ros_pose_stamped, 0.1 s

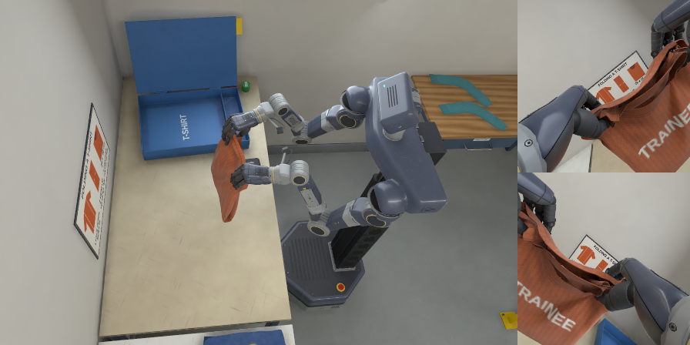R 563 -162 1198, 54 19 -82, 77 28 57, 4, tips 19 37 124, 25 57 126, 4 56 126, -13 49 122, -27 50 109. L 546 15 1197, 57 -9 -82, -81 12 -58, 2, tips 16 -40 123, 16 -58 126, 3 -55 125, -12 -49 122, -27 -51 109. Base. Camera 671 773 2462, -14 -52 -84, -99 11 10
right_pose: {position: {x: 0.5634, y: -0.1624, z: 1.1975}, orientation: {x: 0.550, y: 0.779, z: 0.245, w: 0.175}}
right_gripper: {position: 0.0045}
right_thumb: {thumb_x: 0.0188, thumb_y: 0.0370, thumb_z: 0.1243}
right_index: {index_x: 0.0254, index_y: 0.0573, index_z: 0.1263}
right_middle: {middle_x: 0.0039, middle_y: 0.0556, middle_z: 0.1264}
right_ring: {ring_x: -0.0127, ring_y: 0.0488, ring_z: 0.1218}
right_little: {little_x: -0.0272, little_y: 0.0499, little_z: 0.1094}
left_pose: {position: {x: 0.5458, y: 0.0154, z: 1.1972}, orientation: {x: -0.623, y: 0.721, z: -0.229, w: 0.197}}
left_gripper: {position: 0.0018}
left_thumb: {thumb_x: 0.0157, thumb_y: -0.0398, thumb_z: 0.1233}
left_index: {index_x: 0.0159, index_y: -0.0580, index_z: 0.1262}
left_middle: {middle_x: 0.0029, middle_y: -0.0553, middle_z: 0.1251}
left_ring: {ring_x: -0.0123, ring_y: -0.0490, ring_z: 0.1217}
left_little: {little_x: -0.0274, little_y: -0.0506, little_z: 0.1095}
base: {forward: 0.0000, left: 0.0000, turn_left: 0.000}

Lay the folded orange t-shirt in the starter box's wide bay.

right_pose: {position: {x: 0.5626, y: -0.1633, z: 1.1980}, orientation: {x: 0.549, y: 0.779, z: 0.246, w: 0.174}}
right_gripper: {position: 0.0000}
right_thumb: {thumb_x: 0.0193, thumb_y: 0.0673, thumb_z: 0.1099}
right_index: {index_x: 0.0193, index_y: 0.0389, index_z: 0.1183}
right_middle: {middle_x: 0.0043, middle_y: 0.0441, middle_z: 0.1208}
right_ring: {ring_x: -0.0121, ring_y: 0.0485, ring_z: 0.1214}
right_little: {little_x: -0.0271, little_y: 0.0499, little_z: 0.1094}
left_pose: {position: {x: 0.5451, y: 0.0145, z: 1.1976}, orientation: {x: -0.623, y: 0.722, z: -0.229, w: 0.198}}
left_gripper: {position: 0.0000}
left_thumb: {thumb_x: 0.0190, thumb_y: -0.0668, thumb_z: 0.1100}
left_index: {index_x: 0.0192, index_y: -0.0366, index_z: 0.1175}
left_middle: {middle_x: 0.0041, middle_y: -0.0466, middle_z: 0.1207}
left_ring: {ring_x: -0.0129, ring_y: -0.0490, ring_z: 0.1219}
base: {forward: 0.0002, left: -0.0385, turn_left: 0.000}
